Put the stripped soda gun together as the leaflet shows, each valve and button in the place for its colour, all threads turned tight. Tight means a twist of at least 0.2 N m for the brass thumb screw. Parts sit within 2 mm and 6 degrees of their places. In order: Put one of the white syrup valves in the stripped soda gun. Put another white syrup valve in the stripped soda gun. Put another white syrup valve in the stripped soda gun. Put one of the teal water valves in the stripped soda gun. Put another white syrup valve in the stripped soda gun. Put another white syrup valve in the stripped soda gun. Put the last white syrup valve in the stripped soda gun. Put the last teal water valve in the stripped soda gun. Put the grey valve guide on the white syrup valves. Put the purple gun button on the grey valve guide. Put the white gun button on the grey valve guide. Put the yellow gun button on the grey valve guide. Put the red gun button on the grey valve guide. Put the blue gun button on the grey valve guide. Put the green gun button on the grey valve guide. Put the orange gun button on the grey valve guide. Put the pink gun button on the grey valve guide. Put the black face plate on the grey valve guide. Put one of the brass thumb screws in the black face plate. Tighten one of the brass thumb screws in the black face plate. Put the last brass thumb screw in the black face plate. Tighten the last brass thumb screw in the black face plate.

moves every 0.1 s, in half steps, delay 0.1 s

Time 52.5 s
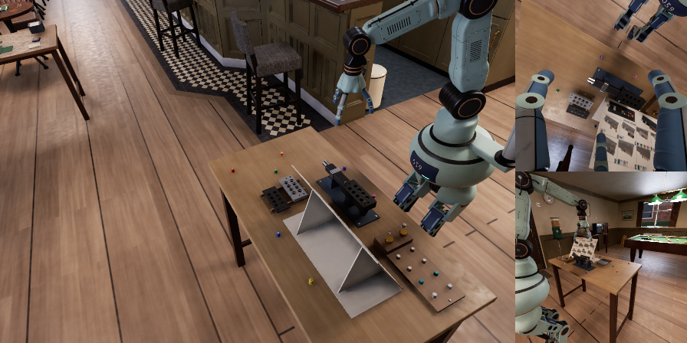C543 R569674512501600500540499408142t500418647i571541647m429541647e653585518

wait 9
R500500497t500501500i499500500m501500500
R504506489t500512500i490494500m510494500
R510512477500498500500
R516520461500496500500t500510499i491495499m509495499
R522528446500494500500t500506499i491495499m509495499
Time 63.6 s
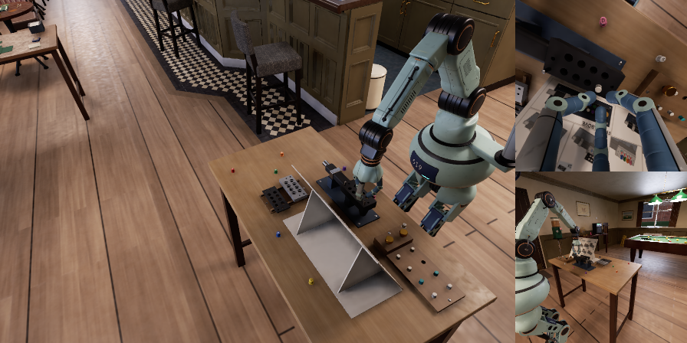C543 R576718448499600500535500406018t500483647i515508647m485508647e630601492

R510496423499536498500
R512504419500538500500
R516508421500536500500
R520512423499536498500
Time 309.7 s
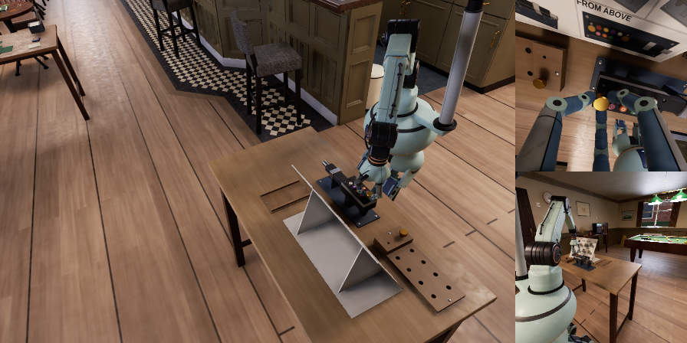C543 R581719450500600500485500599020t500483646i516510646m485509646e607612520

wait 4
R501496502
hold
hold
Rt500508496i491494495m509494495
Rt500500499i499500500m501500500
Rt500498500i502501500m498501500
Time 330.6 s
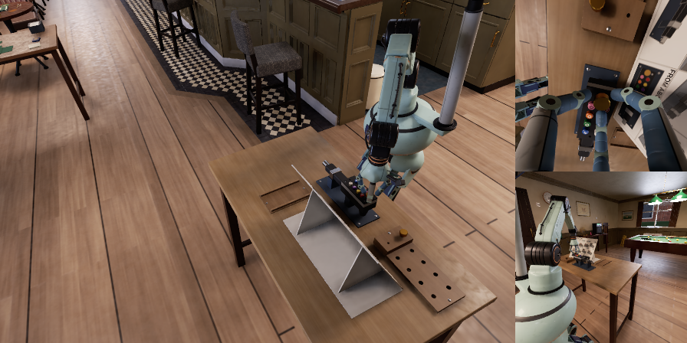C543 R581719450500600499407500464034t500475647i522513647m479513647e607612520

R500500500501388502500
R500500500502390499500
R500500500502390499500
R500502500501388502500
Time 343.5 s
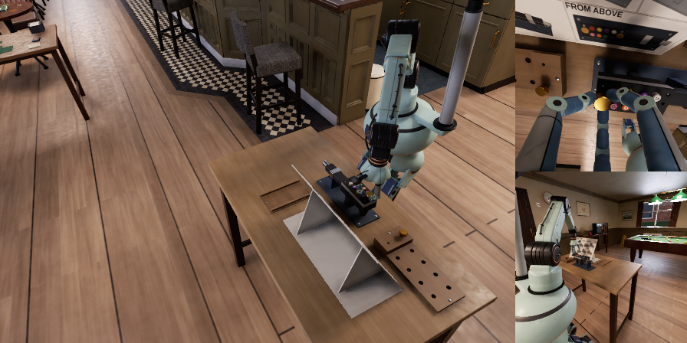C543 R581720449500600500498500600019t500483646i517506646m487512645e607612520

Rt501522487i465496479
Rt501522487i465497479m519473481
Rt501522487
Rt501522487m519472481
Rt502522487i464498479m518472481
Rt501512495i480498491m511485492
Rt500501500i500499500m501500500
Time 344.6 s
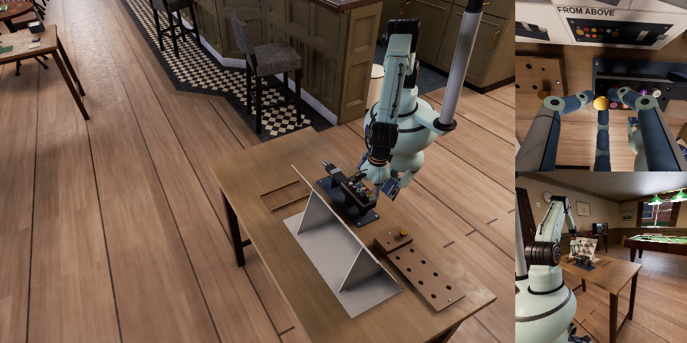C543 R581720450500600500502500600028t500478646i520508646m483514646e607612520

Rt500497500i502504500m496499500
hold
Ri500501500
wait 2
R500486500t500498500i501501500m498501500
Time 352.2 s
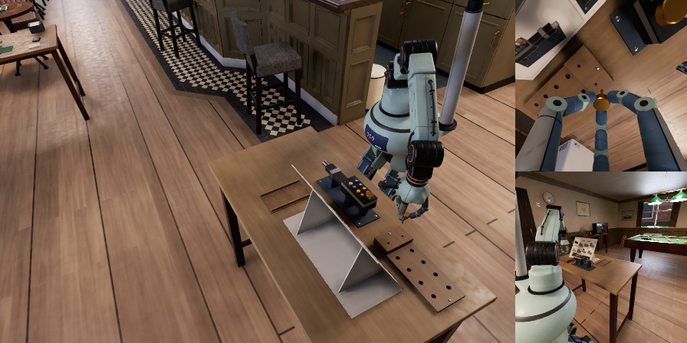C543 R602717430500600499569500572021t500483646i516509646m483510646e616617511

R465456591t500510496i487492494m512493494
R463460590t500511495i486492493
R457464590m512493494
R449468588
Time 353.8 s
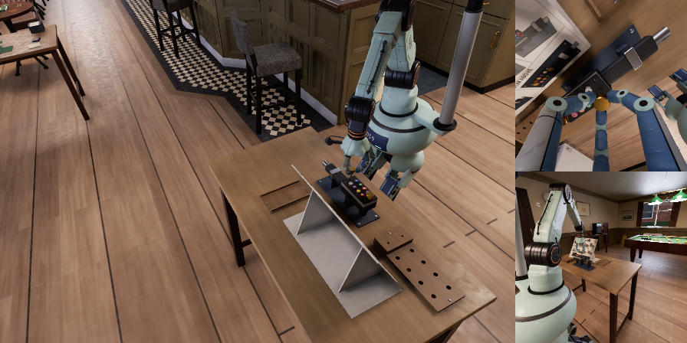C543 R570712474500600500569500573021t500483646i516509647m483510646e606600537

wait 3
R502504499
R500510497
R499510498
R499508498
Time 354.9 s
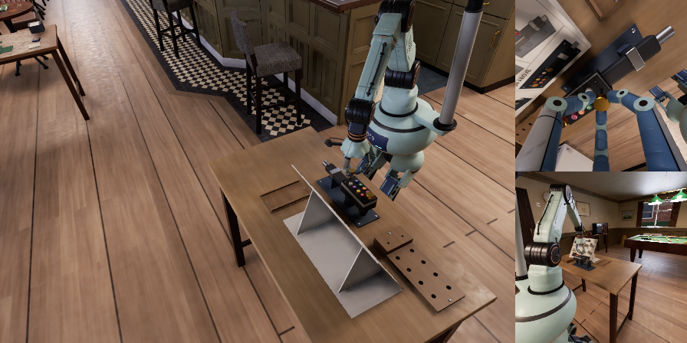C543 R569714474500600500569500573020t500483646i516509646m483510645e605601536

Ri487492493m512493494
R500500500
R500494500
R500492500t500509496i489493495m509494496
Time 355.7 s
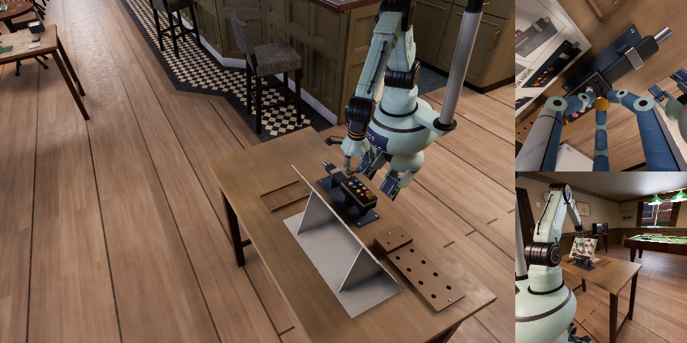C543 R569712474500600500569500573021t500483647i516509647m483510646e606600537

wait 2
R500506500
R500510500
R500510500
R500508500
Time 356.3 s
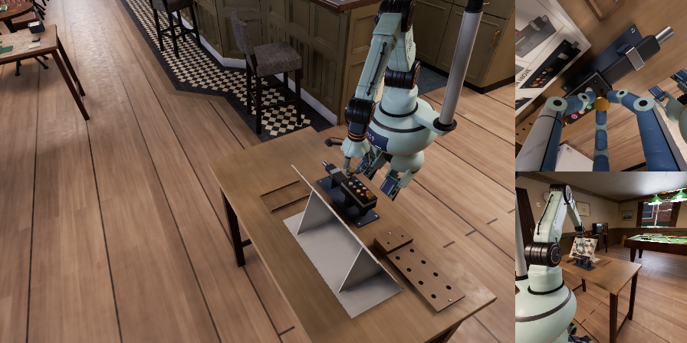C543 R569714474500600500569500573021t500483647i516509647m483510646e605601536

hold
R500506500t500509496i489493495m509494496
Rt500510496i488492494m511493495
Rt500511495i487492493m512492494
hold
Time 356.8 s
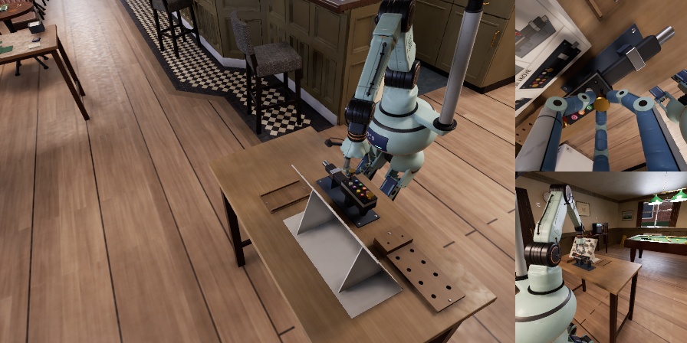C543 R569714474500600500569500573020t500483646i516509646m483510645e605601536

R500500500
R500494500
R500492500t500510496i489493495m510494496
R500492500t500508497i492494496m508495497
hold
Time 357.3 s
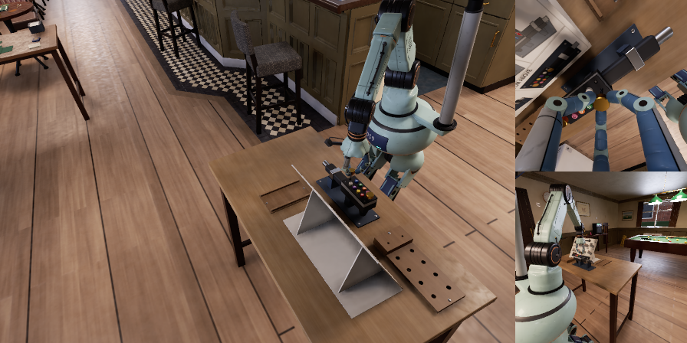C543 R569713474500600500569500573021t500483647i516509647m483510646e605600537

R500498500t500508496i491494495m508494496
hold
hold
hold
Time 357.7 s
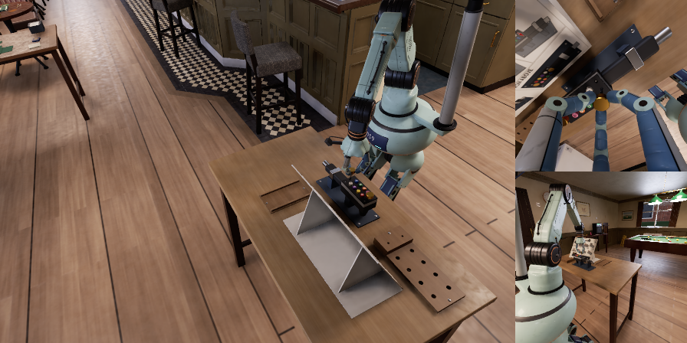C543 R569712474500600500569500573021t500482646i516509647m483510646e605600537

R503504500
R504508499
R503510500
R500508500
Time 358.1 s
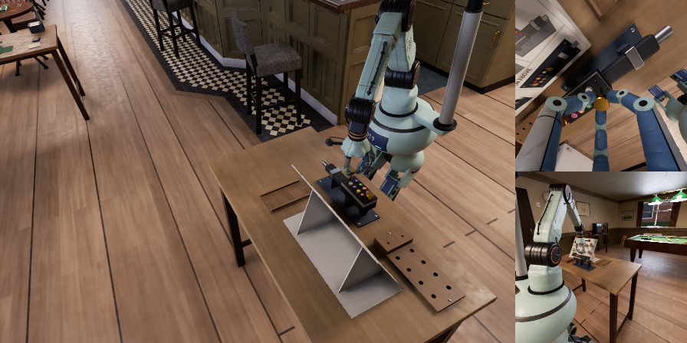C543 R570713474500600500569500573021t500482646i516509647m483510646e605601536

hold
Rt500509496i490493495m510494495
Rt500510495i489492494m511493494
Rt500512495i488492494m512492494
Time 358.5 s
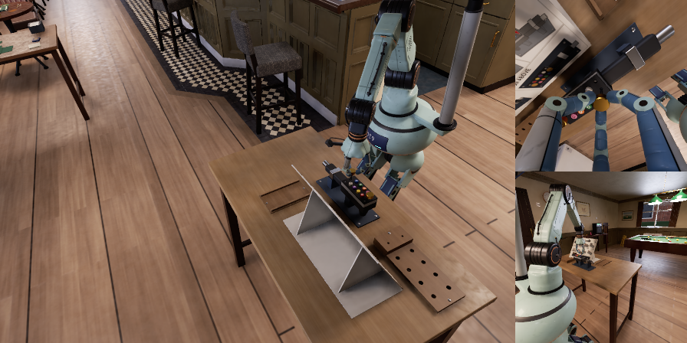C543 R570714474500600500569500573020t500482646i516508646m483509646e605601536

hold
R500498500t500511495
R500492500
R500490500t500510496i489493495m510494495
R500492500t500508497i492494496m508495496
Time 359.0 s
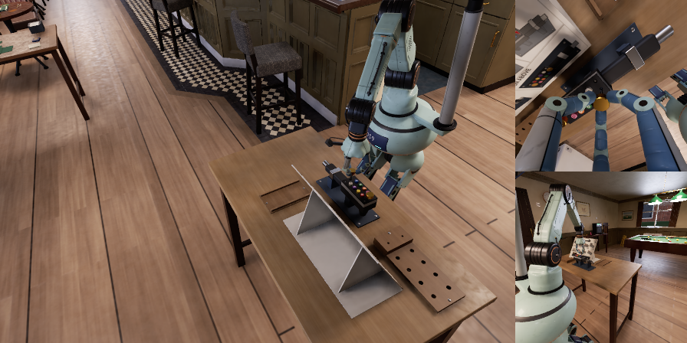C543 R570713474500600500569500573020t500483646i516509646m483510646e606600537

hold
hold
hold
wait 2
R498504501
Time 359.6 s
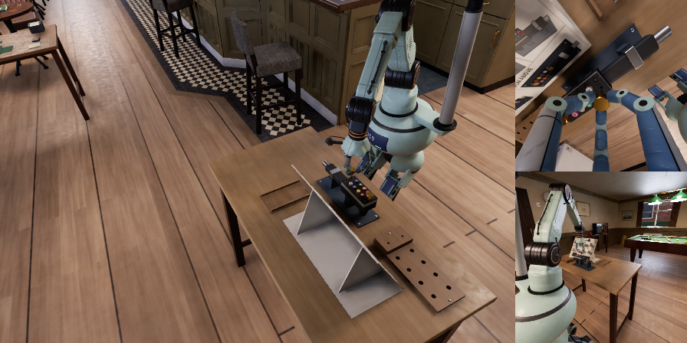C543 R570712474500600500569500573021t500482647i516508647m483510646e606600537

R496508501
R496510501
R497508500
R500506500
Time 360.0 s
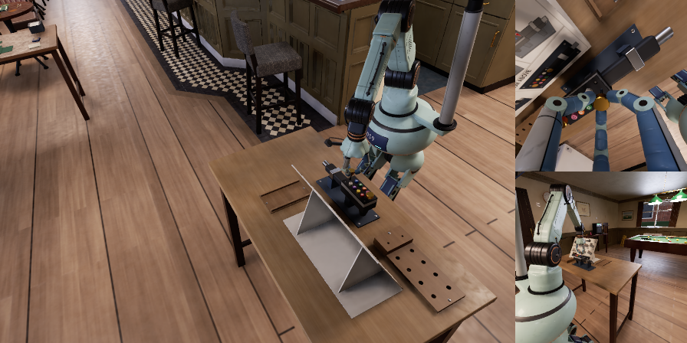C543 R569714474500600500569500573021t500482647i516508647m483510646e605601536

hold
hold
hold
R500508500
R500514500t500509496i491495496m507494496
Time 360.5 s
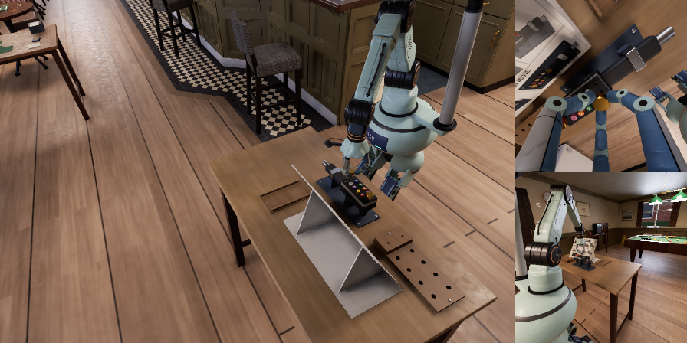C543 R569715474500600500569500573021t500482647i516508647m483510646e605601536

R500518500
R500518500
R500516500
R500512500
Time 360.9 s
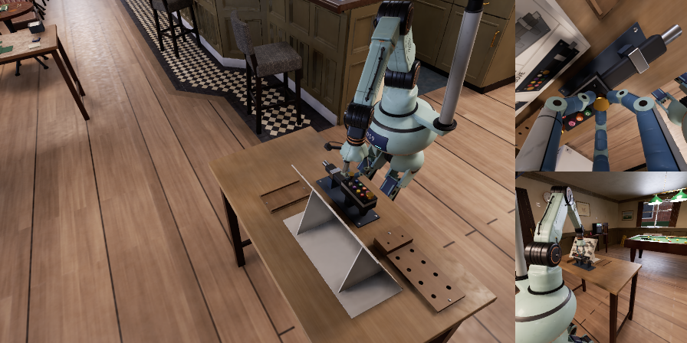C543 R569719474500600500569500573021t500482647i516509647m483510646e604602534

hold
Rt500510496i489493494m510493495
Rt500511495i488492493m511492494
Ri487492493m512492494
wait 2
R502504499500544500500t500514493i484490491m516490491
R502504499499588498500t500515493i483489490m517489491
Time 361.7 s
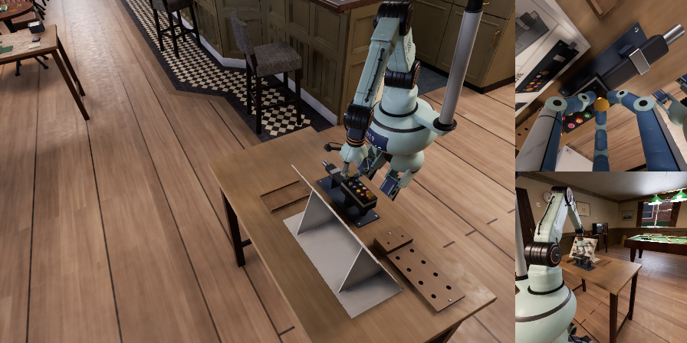C543 R569719474500600500571500570020t500483646i516509646m483510646e604603534

R502502499499606498500i482489490
R500502500500608500500i481490490m515488491
R500504500500608500500
R502504499499606498500
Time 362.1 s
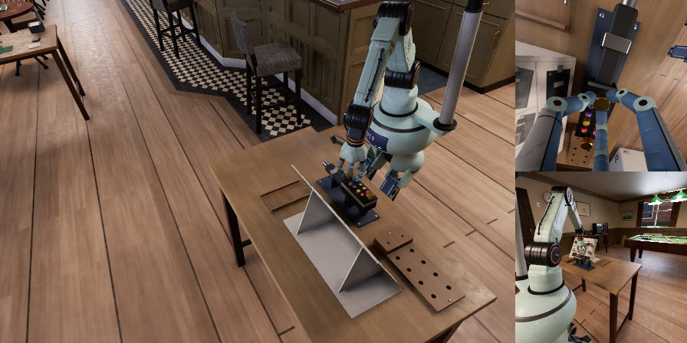C543 R569719474500600500600500501020t500483646i516508646m484510645e604603534

R502502499499608498500
R502502499500608500500
R500502497500606500500
R499502498499606498500
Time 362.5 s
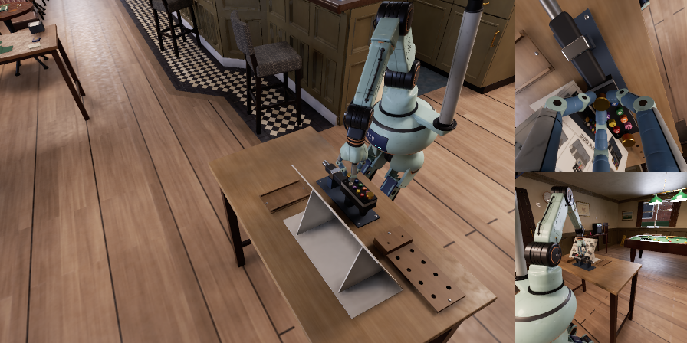C543 R569719475500600500571500430020t500483646i516508646m484509645e604603534

R499502498499608498500i481492490
R499502498500606500500
R499502498500610500500
R499502498498610501500
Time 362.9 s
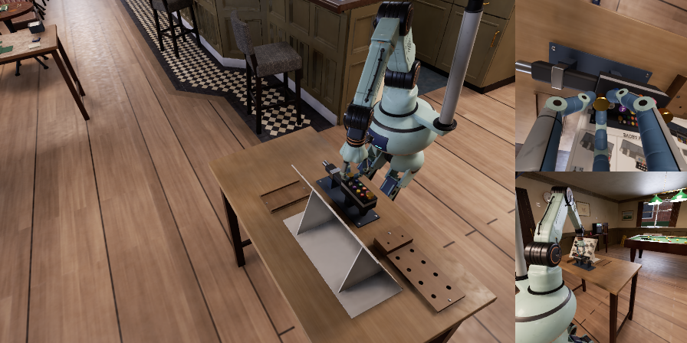C543 R569719475500600501499501400020t500483646i516508646m484509645e604603534

R499502498498606501500
R499502498499606498500
R499502498499608498500
R499502498500606500500
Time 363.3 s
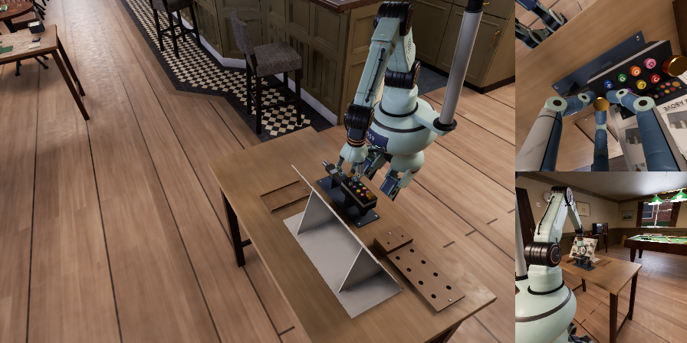C543 R569719474501600500428501430020t500483646i516508646m484509645e604603534

R499502498498606501500
R497502500498606501500
R497502500500606500500
R498502501500606500500
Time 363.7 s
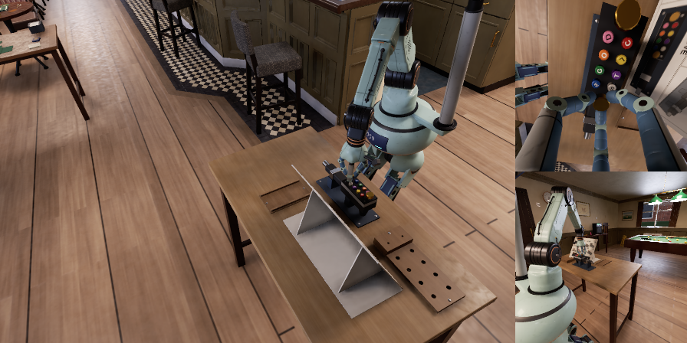C543 R569719474500600500400500502020t500483646i516508646m484509646e604603534

R498502501500606500500
R498502501500606500500
R498502501500606500500
R500502500500604500500
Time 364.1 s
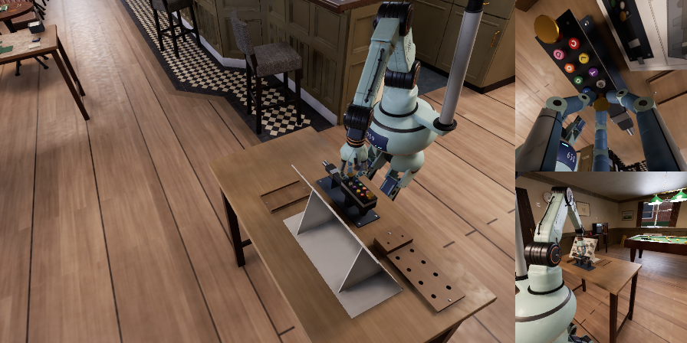C543 R569719474500600500431500573020t500483646i516508646m483509646e604603534

R500502500500608500500
R500502500500600500500
R500502500500564500500
hold
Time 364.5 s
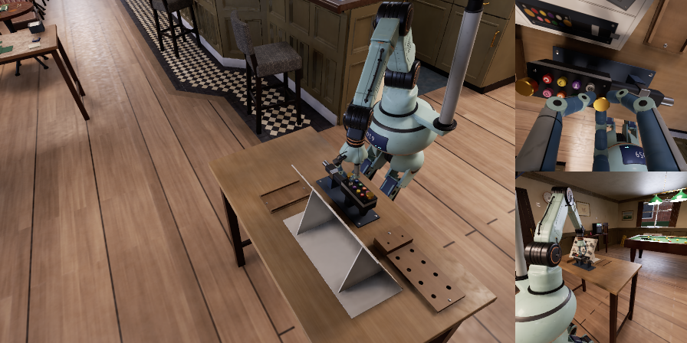C543 R569719474500600500498500600020t500483646i516508646m483509646e603603534

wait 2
Rt500508497i490495496m508494496
Rt500499500i499500500m501500500
Rt500498500i502501500m498501500
Rt500496500i503502500m497502500
Rt500494500i505503500m495502500
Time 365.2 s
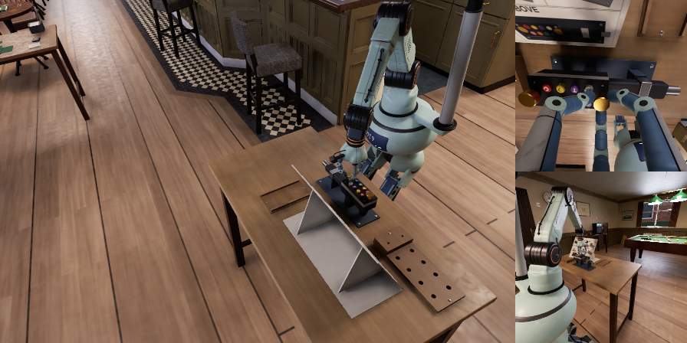C543 R569719474500600500502500600024t500481647i517509647m482510646e603603534

Ri505503500m495503501
Ri503502500m499501501
Ri501501500
R500500500500476500500
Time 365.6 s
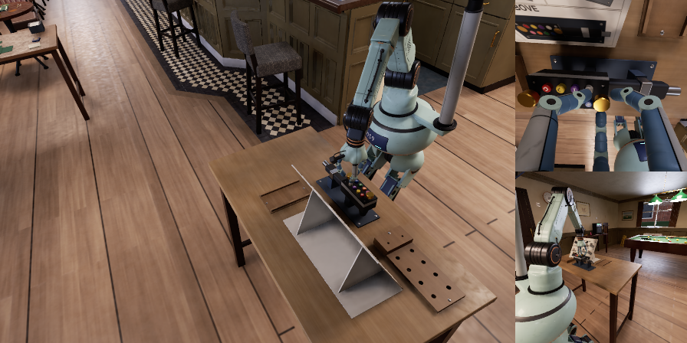C543 R569719474500600500502500600034t500475647i522512647m478513647e603603534

R500500500500432500500
R500500500500400500500
R500500500501390502500
R500500500501390502500
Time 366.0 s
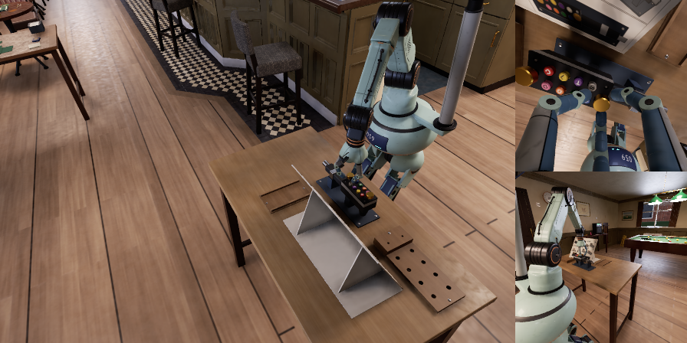C543 R569719474500600500451500587034t500475647i522512647m479512647e604603534

R500500500500388500500
R500500500500390500500
R498500501500390500500
R500500500502388499500
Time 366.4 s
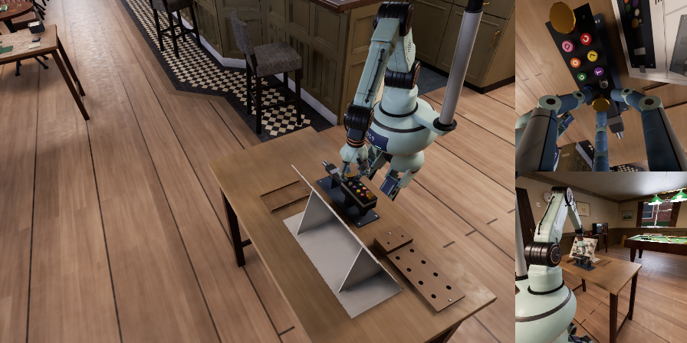C543 R569719474500600500402500521034t500475647i522512647m479512647e604603534

R500500500502388499500
R500500500500390500500
R500500500500390500500
R500500500500388500500
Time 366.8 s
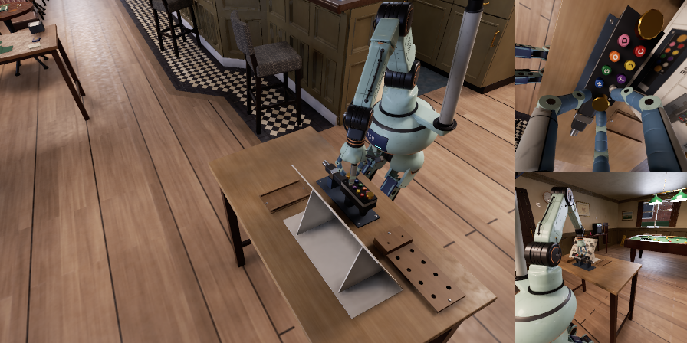C543 R569719474500600500418500443034t500475647i522512647m479512647e604603534

R500500500500388500500
R500500500501390502500
R500500500501390502500
R500500500500386500500
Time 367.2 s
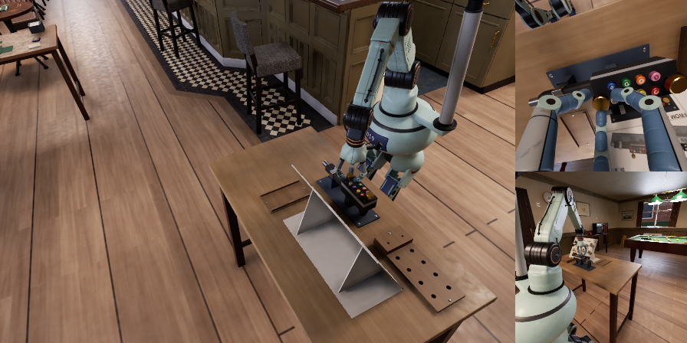C543 R569719474500600500487500401034t500475647i522512647m479512647e604603534

R500500500500388500500
R500500500501390502500
R500500500501388502500
R500500500502390499500
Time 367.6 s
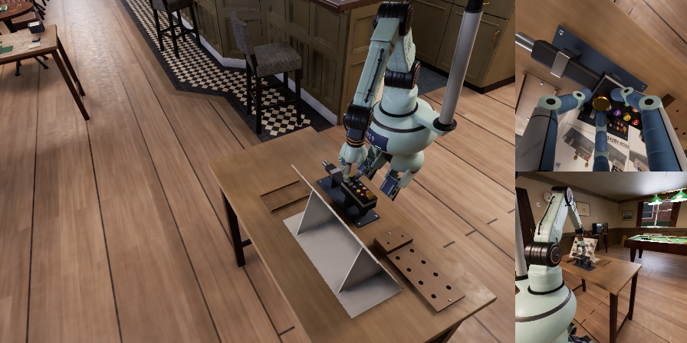C543 R569719474500600500565500424034t500475647i522512647m479512647e604603534

R500500500502390499500
R500502500500388500500
R500500500500386500500
R500500500501390502500
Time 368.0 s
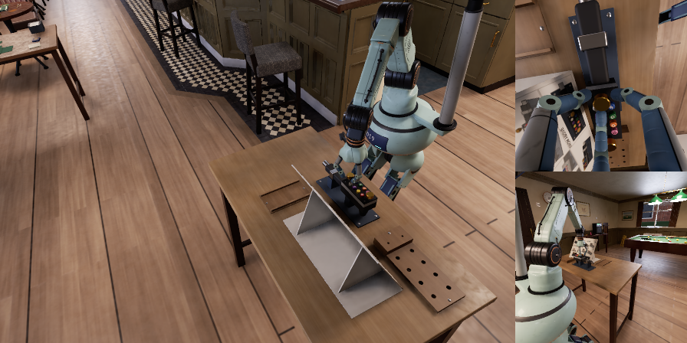C543 R569719474501600500600499498034t500475647i522512647m479512647e603603534

R500500500501392502500
R503500500500404500500
R503500500500434500500
R503500500500464500500
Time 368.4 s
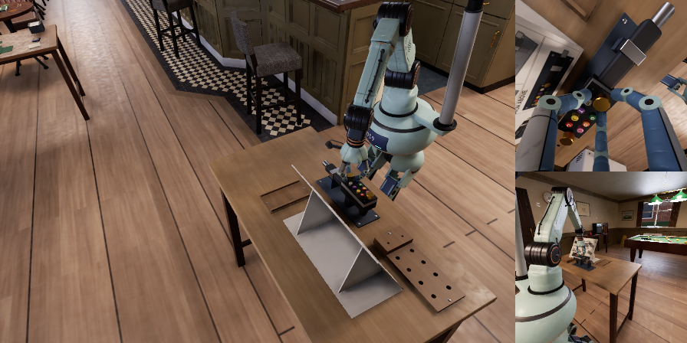C543 R569719474500600500576500565034t500475647i522512647m479512647e604603534

R501500502500486500500
hold
hold
hold
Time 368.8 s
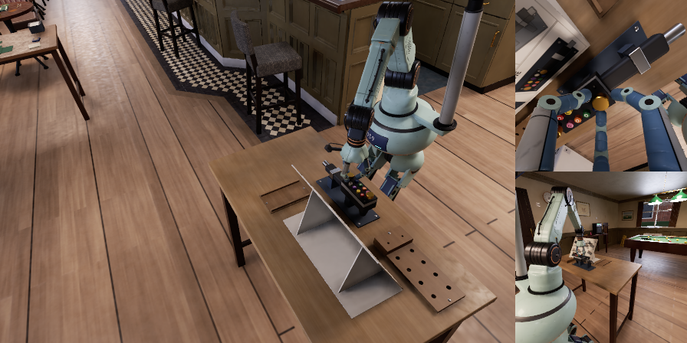C543 R570719475500600500568500573034t500475647i522512647m479512647e604603534

Rt500505500i495497500m505497500
hold
Rt500505500i495497500m505497500
Rt500501500i495497500m505497500
Ri495497500m505497500
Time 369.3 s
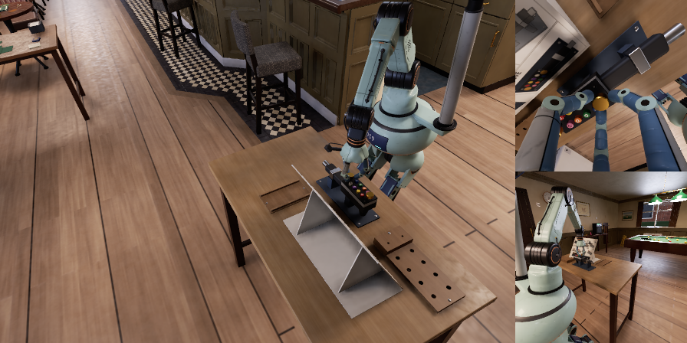C543 R570719474500600500568500573023t500479647i517510647m484510647e604603534

Rt500504499i495498498m505497498
Rt500511495i489494493m511494493
Rt500516493i482490489m518490489
R500500500500524500500t500516492i481489488m519489488
R500498500500566500500
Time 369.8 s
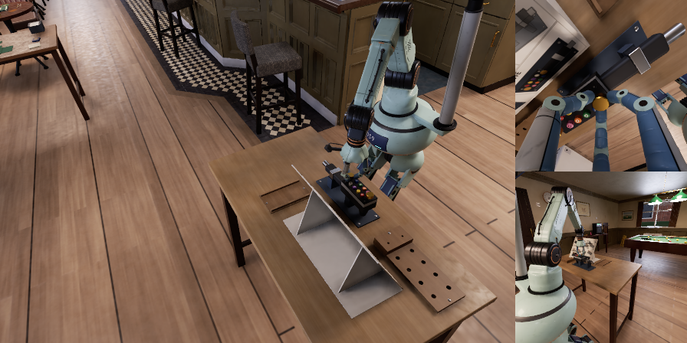C543 R570719474500600500570500572020t500481646i516509647m486509647e604603534

R500498500500596500500
R500498500498602501500t500515493
R500498500498606501500
R501498502499608498500
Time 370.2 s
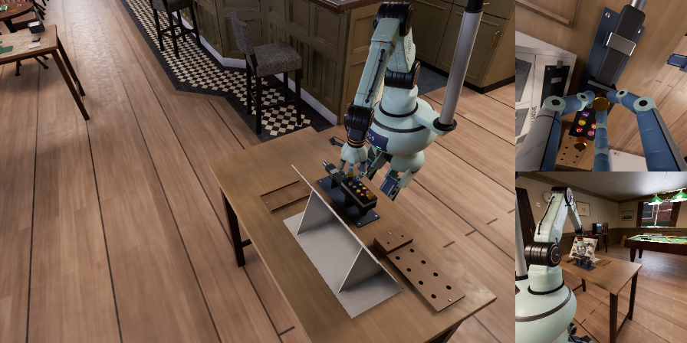C543 R570720474500600500599500511020t500481646i516509646m486509647e604603534

R501498502499606498500
R501498502500606500500
R501498502500604500500
R501498502500604500500
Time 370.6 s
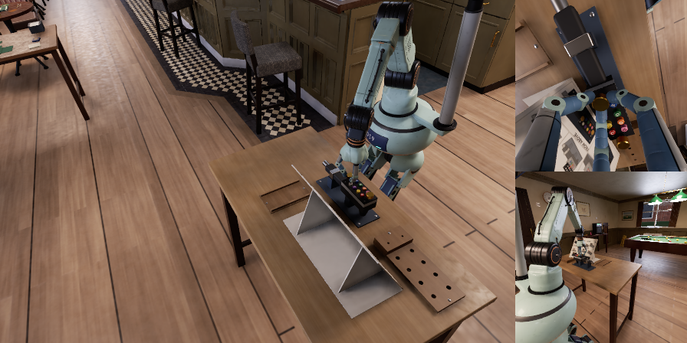C543 R569720474500600500577500436020t500481646i515509646m485509647e604603534

R501498502499606498500
R501498502499606498500m518487488
R501498502500608500500
R504498502500606500500
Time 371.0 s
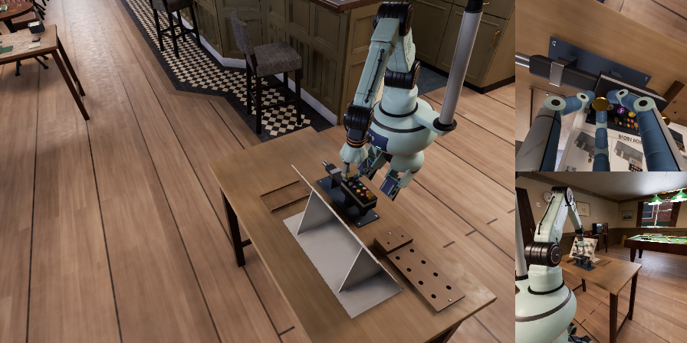C543 R569720474500600500508500400020t500481646i515509646m485509647e604603534

R504498502499604498500
R503498500499606498500
R503498500500606500500
R503498500500606500500
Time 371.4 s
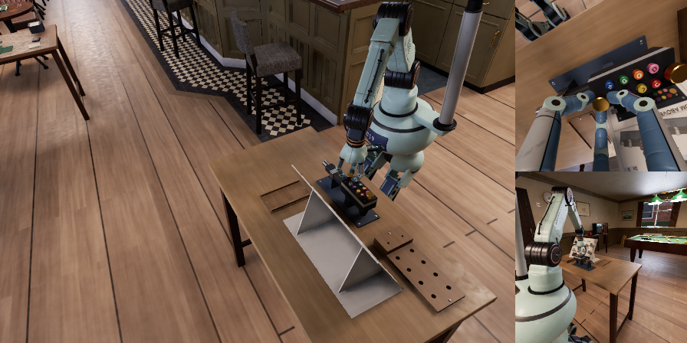C543 R569720474500600500436500423020t500481646i515509646m485509647e604603534

R503498500500608500500
R503498500499606498500
R503498500497608500500
R503496500498608501500
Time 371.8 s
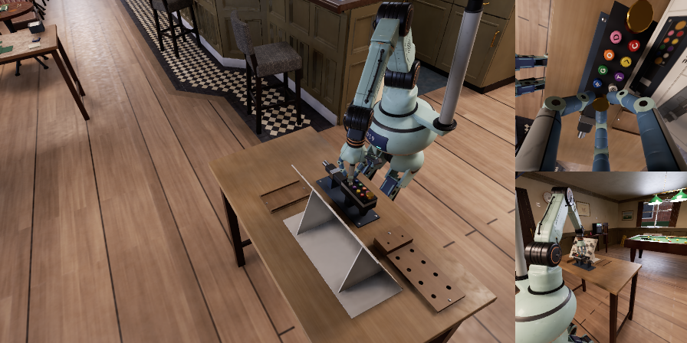C543 R569720474500600500400500493020t500481646i515509646m485509647e604603534

R504496499500604500500
R504498499500606500500
R503498500500606500500
R502496499500606500500
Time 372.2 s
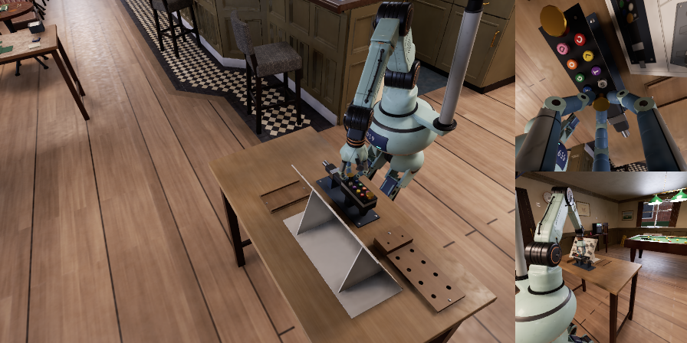C543 R569720475500600500424500565020t500482646i516509646m485509647e604603534

R502496499498606501500
R502496499498606501500
R502496499500584500500
R502496499500540500500
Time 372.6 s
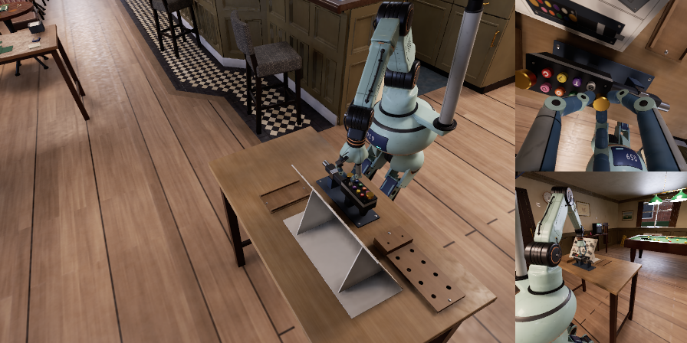C543 R569720475500600500492500600020t500481646i516509646m485509646e604603534

hold
R502496499500502500500
hold
hold
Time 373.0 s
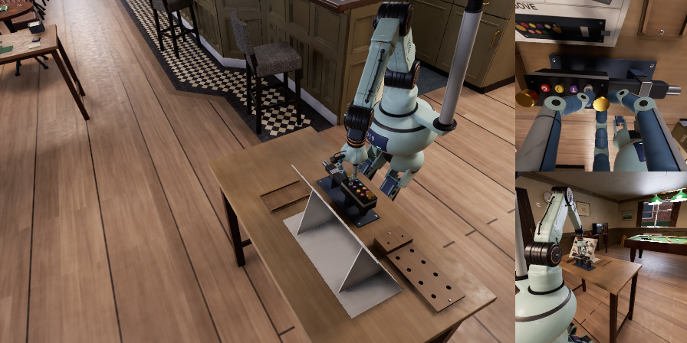C543 R570720475500600501502499600020t500482646i516509646m486509646e604603534

Rt500507497i490494495m509493495
Rt500499500i499500500m501500500
Rt500498500i502501500m498501500
Rt500496500i503502500m496502500
Rt500495500i504502499m494503499
